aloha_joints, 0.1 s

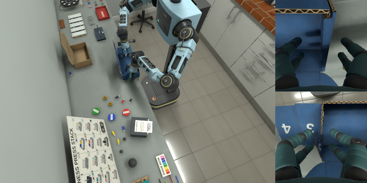R joints 49 38 -73 116 57 -95 -11, 371 -101 937, 0 0 -100, 12 99 0, 35, tips 18 -26 131, 19 25 131, -19 25 131, -19 -26 131. L joints 51 44 -85 120 34 -79 -17, 408 110 905, 34 -3 -94, 12 99 1, 79, tips 19 48 131, 19 -47 131, -19 -48 131, -19 48 131. Torso joints 806. Base. Camera 547 744 1883, -14 -43 -89, -94 34 -2
[0.883, 0.760, -1.490, 2.092, 0.601, -1.373, -0.297, 0.71, 0.019, 0.048, 0.131, 0.019, -0.047, 0.131, -0.019, -0.048, 0.131, -0.019, 0.048, 0.131, 0.856, 0.659, -1.271, 2.026, 1.000, -1.653, -0.198, 0.31, 0.018, -0.026, 0.131, 0.019, 0.025, 0.131, -0.019, 0.025, 0.131, -0.019, -0.026, 0.131, 0.806, 0.000, 0.000, 0.000]

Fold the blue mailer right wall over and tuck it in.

[0.904, 0.691, -1.471, 2.015, 0.727, -1.431, -0.343, 0.71, 0.019, 0.047, 0.132, 0.019, -0.047, 0.131, -0.019, -0.048, 0.131, -0.019, 0.047, 0.131, 0.803, 0.890, -1.137, 2.213, 1.128, -1.538, -0.261, 0.31, 0.018, -0.026, 0.131, 0.019, 0.026, 0.130, -0.019, 0.026, 0.130, -0.019, -0.025, 0.130, 0.806, 0.000, 0.000, 0.000]
